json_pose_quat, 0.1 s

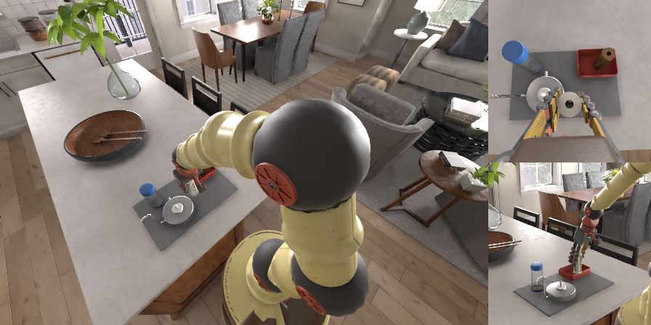R 485 -18 173, 35 -3 -94, -5 -100 1, 38. Camera 26 135 834, 43 -46 -77, -73 -68 0
{"arm": {"position": [0.485, -0.018, 0.173], "rotation": [0.010, 0.983, -0.025, 0.179], "gripper": 0.038}}

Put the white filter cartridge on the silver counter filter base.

{"arm": {"position": [0.497, 0.034, 0.172], "rotation": [-0.009, 0.983, 0.031, 0.183], "gripper": 0.028}}
